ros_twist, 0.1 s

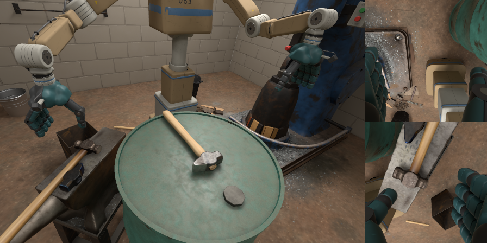R 341 -715 180, 0 2 -100, -34 -94 -2, 107, tips 0 -68 181, 43 65 183, 14 65 183, -14 65 183, -43 65 183. L 653 241 345, 0 0 -100, 0 -100 0, 156, tips 0 97 180, 43 -93 183, 14 -93 183, -14 -93 183, -43 -93 183. Camera 1063 -626 647, -68 45 -58, 50 86 9

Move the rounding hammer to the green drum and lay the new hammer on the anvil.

right_twist: {linear: {x: 0.025, y: 0.046, z: -0.062}, angular: {x: -0.01, y: 0.01, z: -0.86}}
right_gripper: {position: 0.108}
right_thumb: {thumb_x: 0.000, thumb_y: 0.000, thumb_z: 0.000}
right_index: {index_x: 0.000, index_y: 0.000, index_z: 0.000}
right_middle: {middle_x: 0.000, middle_y: 0.000, middle_z: 0.000}
right_ring: {ring_x: 0.000, ring_y: 0.000, ring_z: 0.000}
right_little: {little_x: 0.000, little_y: 0.000, little_z: 0.000}
left_twist: {linear: {x: 0.000, y: 0.001, z: 0.000}, angular: {x: 0.00, y: 0.00, z: 0.00}}
left_gripper: {position: 0.156}
left_thumb: {thumb_x: 0.000, thumb_y: 0.000, thumb_z: 0.000}
left_index: {index_x: 0.000, index_y: 0.000, index_z: 0.000}
left_middle: {middle_x: 0.000, middle_y: 0.000, middle_z: 0.000}
left_ring: {ring_x: 0.000, ring_y: 0.000, ring_z: 0.000}
left_little: {little_x: 0.000, little_y: 0.000, little_z: 0.000}
